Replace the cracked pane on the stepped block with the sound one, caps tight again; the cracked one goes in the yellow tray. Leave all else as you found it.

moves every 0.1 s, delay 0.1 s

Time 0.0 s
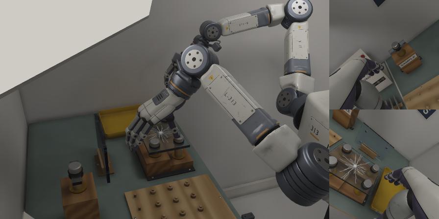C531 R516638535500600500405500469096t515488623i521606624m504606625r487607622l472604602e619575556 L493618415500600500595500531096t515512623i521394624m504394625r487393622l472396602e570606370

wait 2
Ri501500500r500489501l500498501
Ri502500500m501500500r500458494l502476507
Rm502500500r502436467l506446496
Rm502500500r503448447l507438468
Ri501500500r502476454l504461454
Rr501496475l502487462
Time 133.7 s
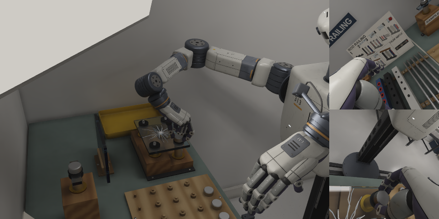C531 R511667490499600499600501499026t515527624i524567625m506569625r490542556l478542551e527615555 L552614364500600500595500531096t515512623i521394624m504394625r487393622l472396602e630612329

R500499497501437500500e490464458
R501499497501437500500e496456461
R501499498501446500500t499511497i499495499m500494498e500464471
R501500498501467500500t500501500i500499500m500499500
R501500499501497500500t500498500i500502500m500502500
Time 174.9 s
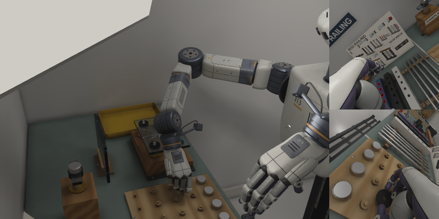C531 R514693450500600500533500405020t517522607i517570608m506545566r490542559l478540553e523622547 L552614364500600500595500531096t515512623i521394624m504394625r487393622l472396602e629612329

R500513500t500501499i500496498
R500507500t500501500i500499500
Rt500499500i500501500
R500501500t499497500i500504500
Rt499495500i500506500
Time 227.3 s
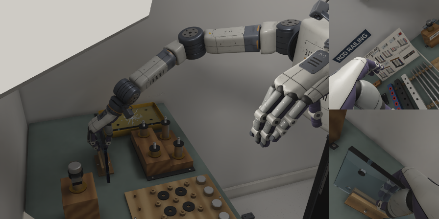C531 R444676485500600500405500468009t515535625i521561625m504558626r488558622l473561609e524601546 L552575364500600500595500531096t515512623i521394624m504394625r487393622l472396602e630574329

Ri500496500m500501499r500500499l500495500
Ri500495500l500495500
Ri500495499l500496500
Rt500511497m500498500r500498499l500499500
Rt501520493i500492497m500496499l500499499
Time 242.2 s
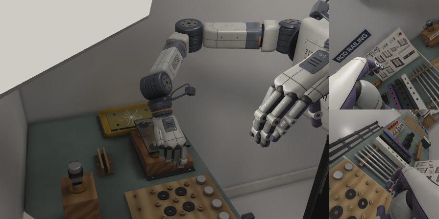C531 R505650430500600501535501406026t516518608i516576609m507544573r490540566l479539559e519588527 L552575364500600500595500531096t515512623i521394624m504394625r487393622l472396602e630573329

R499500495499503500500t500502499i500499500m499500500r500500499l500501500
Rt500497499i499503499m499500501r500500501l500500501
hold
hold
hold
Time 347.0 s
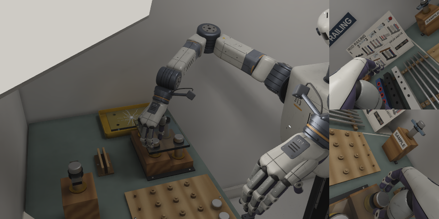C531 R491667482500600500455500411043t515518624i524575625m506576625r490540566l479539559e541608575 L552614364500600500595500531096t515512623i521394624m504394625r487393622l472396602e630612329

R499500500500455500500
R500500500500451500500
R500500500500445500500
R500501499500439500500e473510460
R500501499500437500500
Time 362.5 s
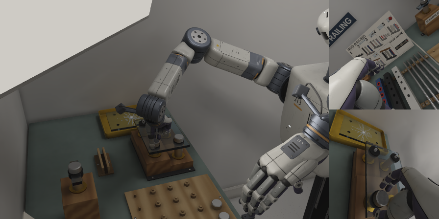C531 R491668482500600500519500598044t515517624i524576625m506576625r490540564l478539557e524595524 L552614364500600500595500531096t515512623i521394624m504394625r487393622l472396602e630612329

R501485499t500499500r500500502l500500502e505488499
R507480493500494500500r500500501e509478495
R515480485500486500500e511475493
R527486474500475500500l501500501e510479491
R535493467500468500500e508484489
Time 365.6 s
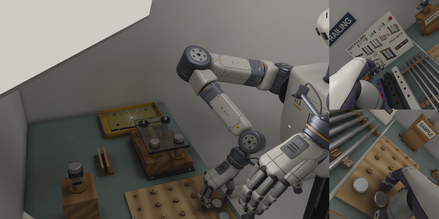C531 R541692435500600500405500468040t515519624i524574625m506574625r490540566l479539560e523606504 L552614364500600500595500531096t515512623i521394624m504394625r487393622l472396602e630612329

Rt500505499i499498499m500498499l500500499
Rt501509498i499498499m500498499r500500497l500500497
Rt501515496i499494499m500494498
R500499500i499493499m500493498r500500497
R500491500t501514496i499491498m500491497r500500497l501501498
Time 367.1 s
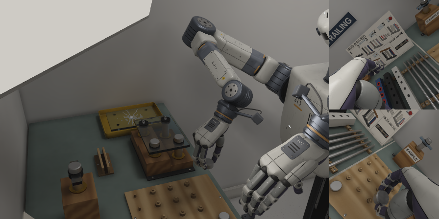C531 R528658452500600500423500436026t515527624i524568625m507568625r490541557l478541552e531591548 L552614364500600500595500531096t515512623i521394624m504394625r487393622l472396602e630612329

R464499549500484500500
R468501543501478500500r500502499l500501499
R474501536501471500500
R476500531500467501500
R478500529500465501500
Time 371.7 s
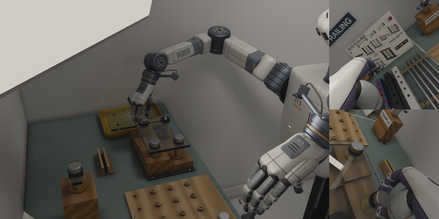C531 R479667518500600500428500431026t514526624i524566625m506567624r490543556l478542551e556611589 L552614364500600500595500531096t515512623i521394624m504394625r487393622l472396602e630613329

R499500499500542500500e498511501
R499501500500546500500
R499501500501550500500e483501488
R499501499501555499500
R499501499501559499500e467486470
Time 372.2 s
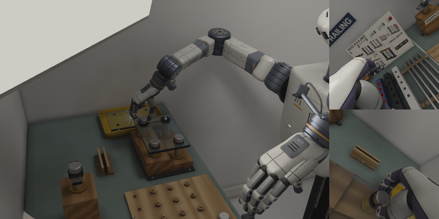C531 R479667518500600499400499491026t515526624i524567625m506567625r490543556l478542551e552613586 L552614364500600500595500531096t515512623i521394624m504394625r487393622l472396602e630612329

R499501500500562499500
R499501500501564499500
R500501500501564499500e462487451
R500501500501564499500
R500501500501564498500e470489449
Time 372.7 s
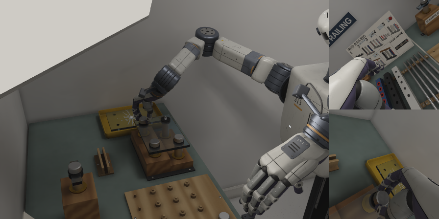C531 R478667518499600498440501580026t515526624i524567625m506567625r490543556l478542551e535607567 L552614364500600500595500531096t515512623i521394624m504394625r487393622l472396602e630612329

R500501499501564498500e476485450
R500500500501564498500e481485453
R500500500500564498500e485490459
R500500500500554498500e489496469
R500500499500532499500
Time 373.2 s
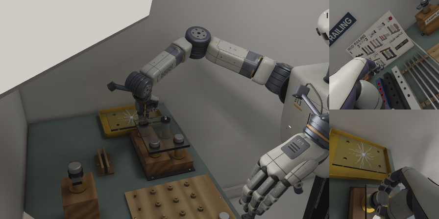C531 R478667518499600500538501592026t515526624i524567625m506567625r490543556l478542551e527602547 L552614364500600500595500531096t515512623i521394624m504394625r487393622l472396602e630612329

hold
hold
hold
hold
hold
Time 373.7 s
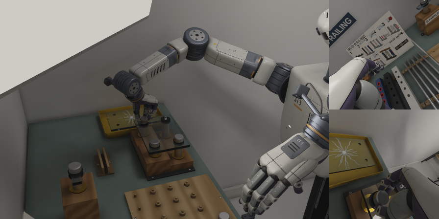C531 R478667518499600500554500584026t515526624i524567625m506567625r490543556l478542551e526602546 L552614364500600500595500531096t515512623i521394624m504394625r487393622l472396602e630612329

R500500500500499499500t501509498i500496499m500496499
R500500500500494500500t500501500i500499500m500499500
R500500500500475500500t500498500i500502500m500502500
R500500500499455500500t500496500i500504500m500504500e511488519
R500500500500441500500t499493500i500508500m500507500r500499502l500499501
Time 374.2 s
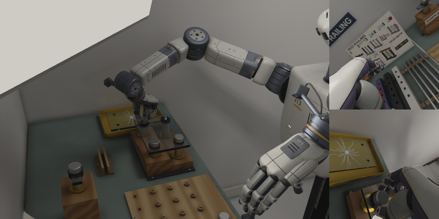C531 R478667518500600500537500593030t516524624i524569625m506569625r490543556l478542551e528600549 L552614364500600500595500531096t515512623i521394624m504394625r487393622l472396602e630612329

R500499500500438500500t499493500m500507500r500498504l500499503e519488533
R501500500500438500500t500496500m500504500r500497505l500499504
R501500500500437500500r500499506l501498506e525508548
R501501500500437500500
R500500500500438500500m501500500r500500504l500500503e533527555
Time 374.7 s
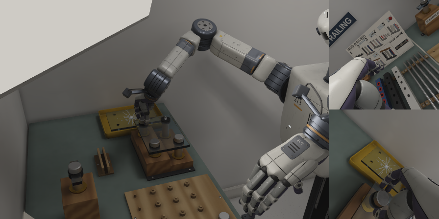C531 R479667517500600500431500572043t515518624i524576626m506576625r490541563l478540557e538600569 L552614364500600500595500531096t515512623i521394624m504394625r487393622l472396602e630612329

R500499500500438500500i500499500l500500502
R500500501500439500500r500500502
R499499501499442501500
R499500501499446501500r500500501
R499500501499450500500l501499501
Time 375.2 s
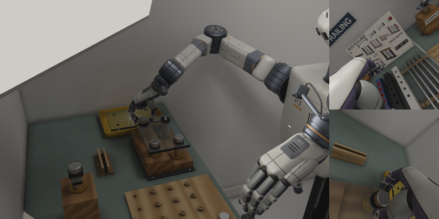C531 R479666517500600501400500491043t515518624i524575626m507576625r490541566l478540559e554612588 L552614364500600500595500531096t515512623i521394624m504394625r487393622l472396602e630612329

R499500501499453500500e511508509
R499500501499455500500
R499500501499455500500
R500501501500455500500e490500493
R499500500500455500500
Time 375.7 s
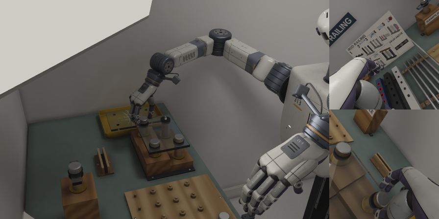C531 R479666517500600500435500424043t515518624i524575626m507576625r490540566l479539560e555615589 L552614364500600500595500531096t515512623i521394624m504394625r487393622l472396602e630612329

R499500500500451500500
R500500500500446500500e469498474
R500500500500442500500
R500500499500439500500
R500500499500437500500e460499452
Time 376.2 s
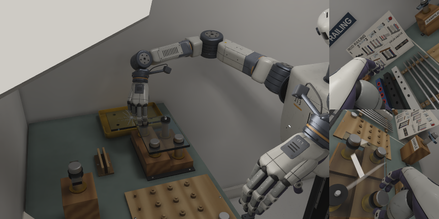C531 R479666518500600500525500403043t515518624i524575626m507576625r490540566l479539560e541614576 L552614364500600500595500531096t515512623i521394624m504394625r487393622l472396602e630612329

R500500499500437500500
R500500500501437500500e466496446
R500500500501436500500t500502500i500497500m500498500
R500500500501439500500t500508500i500492500m500492500e479493454
R500500500501442500500t500505500i499497500m500498500r500500499l500500499e485482459
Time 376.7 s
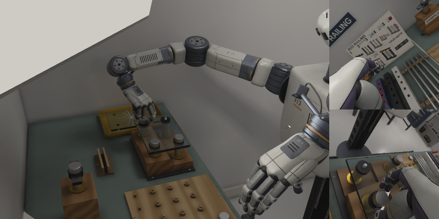C531 R478666517499600499593500463041t515519624i524574626m507575625r490540566l479539560e526613553 L552614364500600500595500531096t515512623i521394624m504394625r487393622l472396602e630612329

R500500501502453500500t500507500i500494500m500495500r500499500l500501500e493476469
R500499501502473500500t500503500i500495500m500495500r500500501
Rt500499500m500495500
R500500501i500499499m500496500
Rt500507499i499496499m500499500r500500499l500500499
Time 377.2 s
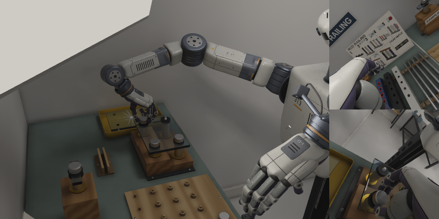C531 R479666517500600500599500514030t516523624i524567626m507568625r490540567l479540560e525607545 L552614364500600500595500531096t515512623i521394624m504394625r487393622l472396602e630612329

R499500500500503500500t500515497i499493498m499497498r500500497l500500497
R499500500500521500500t500513498m499496498
R500501500500543500500i499492498m500494497r500500497e506503519
R500500501500558500500t501511497i498491498m500494498r500500497l501501498
R501500500500562500500t502512497r500500497l501501498
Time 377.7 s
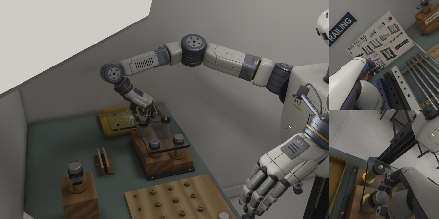C531 R478667518500600500598500479027t514525624i525567625m506567624r490540563l479540557e527608551 L552614364500600500595500531096t515512623i521394624m504394625r487393622l472396602e630613329

R500500500500563500500t503514497r500500497l501501498
R500500500500563500500t504516496i498491497m500494498r500500497l500500498e533512558
R500500500499563501500t504517495m500494498l500500498
R500500500499562501500r500501497l500500498e540507552
R500500500499561501500t503517496i499490498l500500498
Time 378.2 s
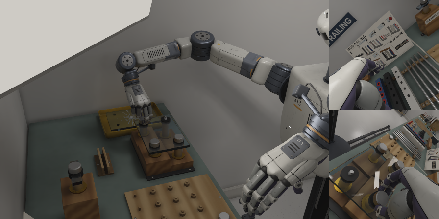C531 R478667518500600501532500405026t514525624i524566625m506566624r490540559l479541554e541612576 L552614364500600500595500531096t515512623i521394624m504394625r487393622l472396602e630612329

R500500500500559500500l500501498
R501500500500554501500r499501498e533498528
R501500500500548501500
R501500499500545501500
R501500499500544500500t505517496m500493498r500502499
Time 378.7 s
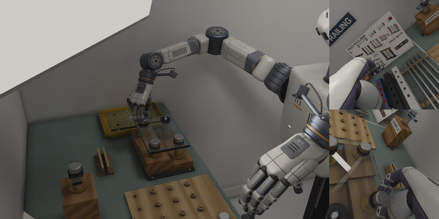C531 R478667518500600500440500420026t513525624i525566626m506567624r490542556l478542551e555611589 L552614364500600500595500531096t515512623i521394624m504394625r487393622l472396602e630613329

R501500499500543500500e506505505
R500500500500543500500e499510501
R500501500501546500500e491512496
R500500499501550500500e483506489
R501500499501554500500
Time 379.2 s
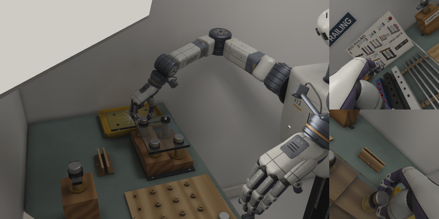C531 R478667518500600499401500483026t514526624i525566626m506567625r490543556l478542551e554615588 L552614364500600500595500531096t515512623i521394624m504394625r487393622l472396602e630612329

R500500499501558500500
R500500499502562500500
R500501499502563499500t506516496i497489497e459482453
R500500499502564499500
R500500499501564499500e466486450
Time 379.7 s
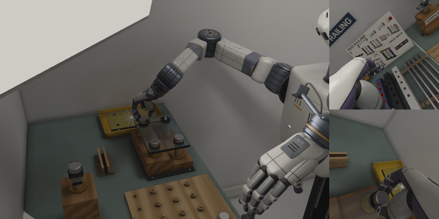C531 R479667518500600498425501566026t515526624i524566626m506567625r490543556l478542551e538609572 L552614364500600500595500531096t515512623i521394624m504394625r487393622l472396602e630612329

R500501498501563499500e471483449
R500501499501563499500e477480450
R500500499501563499500e481483453
R499500499501564499500e485488457
R499500499501552499500t501509498i499494498m500497499
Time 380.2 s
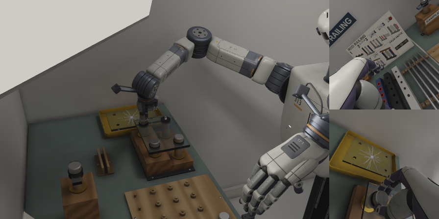C531 R479667518499600499519501598026t516525624i524566626m506566625r490543556l478542551e528602550 L552614364500600500595500531096t515512623i521394624m504394625r487393622l472396602e630612329

R499500499501530499500t499500500i500499500m500500501e494499482
R499500500500499499500t500498500i500502500m500502500
R499500500500468499500t501496500i500504500m500504500
R500500500500447500500t501492500i499510500m500508500r500499502l500499501e512488522
R500500500500439500500t500493500i500509499m500508500r500496503l500500503
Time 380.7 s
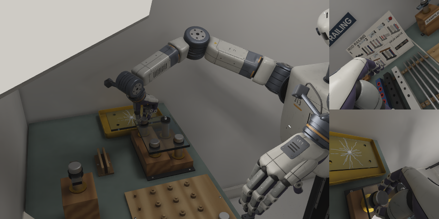C531 R478667517500600500519500598035t516521624i524571626m506571625r490543556l478542551e528599550 L552614364500600500595500531096t515512623i521394624m504394625r487393622l472396602e630612329

R501500500500438500500t499496500i500505499m500505500r500499505l500499503e521490536
R501500500500437500500t499500500r500499503l501497504
R501500500500437500500i500499500r500501505l501498505e527512550
R500500500500437500500r500499505l500500503e529527554
R500500501500437500500l500501503
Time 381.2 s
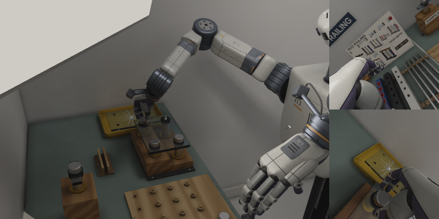C531 R479667517500600500432501573044t515518624i524576625m506576625r490541562l479539557e540602571 L552614364500600500595500531096t515512623i521394624m504394625r487393622l472396602e630613329

R500500501500438501500r500500502l500500502
R500500501500440501500r500500501
R500500500499444500500r500500501
R499500501499449500500
R499500501499452500500
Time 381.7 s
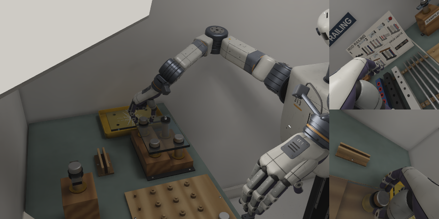C531 R479667517500600501401500483043t515518624i524576625m506576625r490540566l478539559e554613588 L552614364500600500595500531096t515512623i521394624m504394625r487393622l472396602e630613329

R499500501499454500500e509504507
R499500501499455500500
R499500501499455500500
R500500500500455500500
R500501500500453500500e480498485
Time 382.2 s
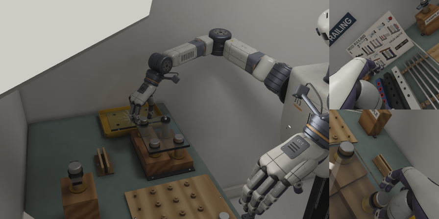C531 R479667518500600500446500416043t515518624i524576625m506576625r490540566l478539560e554615589 L552614364500600500595500531096t515512623i521394624m504394625r487393622l472396602e630613329

R499500500500449500500
R499500500500444500500
R500500499500440500500e462498462
R500500499500437500500
R500500499500436500500
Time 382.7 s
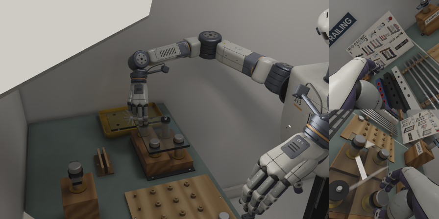C531 R478667518500600500535500406043t515518624i524576625m506576625r490540566l478539560e539614574 L552614364500600500595500531096t515512623i521394624m504394625r487393622l472396602e630613329

R500500499500437500500e464499447
R500500500500437500500
R500500500501438500500t500509500i500492500m500492500
R500500500502439500500t500503500i500499500m500499500e484489457
R500500500502444500500t500504500i500496500m500496500e491476463
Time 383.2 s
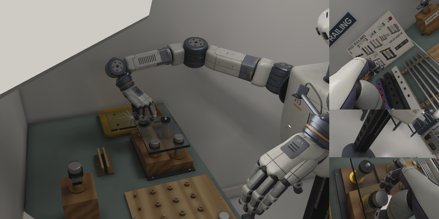C531 R479667517500600499598500481034t515523625i524572625m506572625r490540566l478539560e526613551 L552614364500600500595500531096t515512623i521394624m504394625r487393622l472396602e630612329

R500499501502463500500t500501500i500495500m500495500
R500499501501483500500t500500499i500495500m500495500
R500500502t500499500i500495500m500495500
Rt500504500i500499500m500499500
Rt501511499i499496499m500497499r500500498l501500498
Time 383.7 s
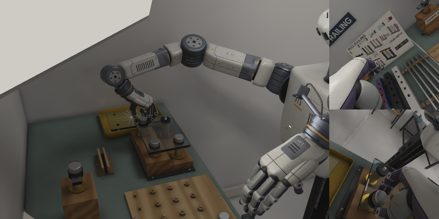C531 R479667517500600500599500514031t515522624i524568626m506568625r490540566l478539560e525608545 L552614364500600500595500531096t515512623i521394624m504394625r487393622l472396602e630612329

R499500500500512500500t501517496i499493498m500494497r500500497e501499502
R500500500500534500500t501517496i499492498m500493497l501500497
R500500500500554500500t501518495i499490498m500491497r500500497e510502527
R501500500500562500500r500500497l501500497
R501500500500563500500
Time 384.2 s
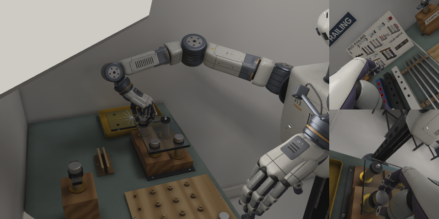C531 R478667518500600500590500457027t514525624i524567625m506567625r490540562l479539556e528609554 L552614364500600500595500530096t515512623i521394624m504394625r487393622l472396602e630613329

R501500500500563500500t503517495r500500497l500500498e529510556
R500500500499563500500l500500498
R500500500499563501500
R500500500500561501500i499492498r500501498l500501498
R500500500500560501500
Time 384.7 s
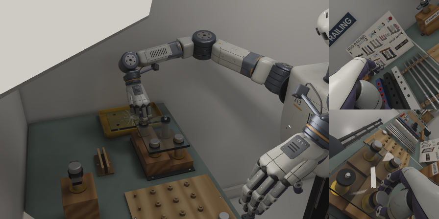C531 R478667518501600501510501400027t514525624i524566626m506567625r491540559l479540553e543612579 L552614364500600500595500531096t515512623i521394624m504394625r487393622l472396602e630612329

R500500500499556501500e536499532
R501500500499551501500r499501498l500501499
R501500500500546501500
R501500499500543500500
R501500499500542500500t504518495r500502499l500501499e507506506
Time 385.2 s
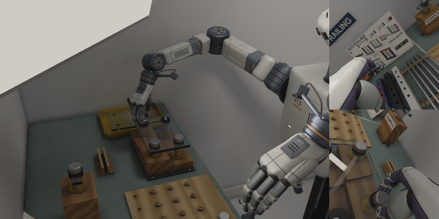C531 R478667518501600500433500426027t514525624i524566626m506567625r490541556l478541551e556612589 L552614364500600500595500531096t515512623i521394624m504394625r487393622l472396602e630612329

R501500499500543500500e502509503
R500500500501546501500e495509498
R500500499501549500500
R500500499501552500500t505518496
R500500499501556500500
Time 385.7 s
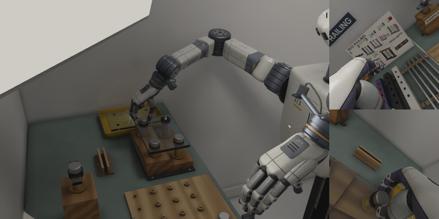C531 R478667518501600499401500485026t514525624i525566626m506567625r490543556l478542551e553613587 L552614364500600500595500531096t515512623i521394624m504394625r487393622l472396602e630613329

R500500499502560500500e463482463
R500500499502563500500
R500500499501563500500e461484451
R500500499501564500500
R500500499501563499500e469494452
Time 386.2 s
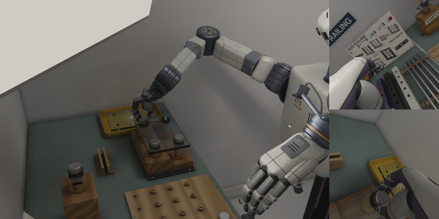C531 R479667518499600499442501581027t515525624i525566626m506567625r490543556l478542551e536606568 L552614364500600500595500531096t515512623i521394624m504394625r487393622l472396602e630612329

R500501499501563498500e474491452
R500500499501563499500e479487453
R500500499501563499500e484486456
R500500499501558499500t503512497i498494498m500494498e488493465
R499500499500539499500t500504499i499498499m500498499
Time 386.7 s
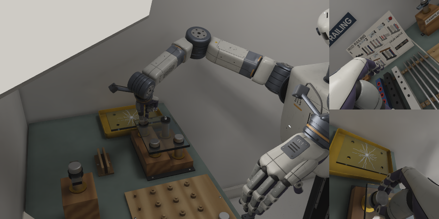C531 R479667518499600500531501595027t516525624i525567626m506567625r490543556l478542551e527602548 L552614364500600500595500531096t515512623i521394624m504394625r487393622l472396602e630613329

R499500500500513500500t500499500i500501500m500501500
R500500500500480500500t500496500i501503500m500503500
R500500500500454500500t500495500i500506500m500505500e510489518
R500500500500440500500t500492500i500509500m500508500r500499502l500499501
R500499500500437500500t500495500i499506500m500506500r500498506l501498505
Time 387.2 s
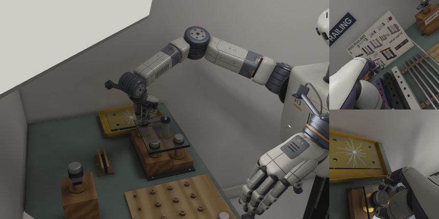C531 R478667517500600500517500598036t515521624i525572626m506572625r490543556l478542551e529599552 L552614364500600500595500531096t515512623i521394624m504394625r487393622l472396602e630612329

R501500500500438500500t500498500m500503500r500498505l500498504e523493539
R501500500500437500500i499500500r500497505l501498506e526505546
R501500500500437500500r500498504
R500500500500437500500i500499500l501500504
R500500500500438501500l500500502
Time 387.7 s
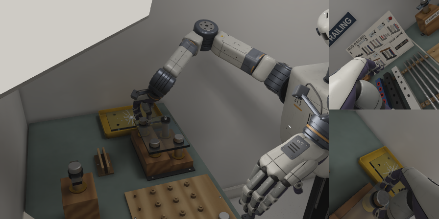C531 R479667517501600500417501556043t515518624i523576626m506576625r490539564l479539558e542602574 L552614364500600500595500531096t515512623i521394624m504394625r487393622l472396602e630613329

R500500501499439501500r500501501e536530544
R500500501499442501500r500501501l500500501
R499500501499446500500r500501501
R499500501500451500500r500501501
R499500501499454500500
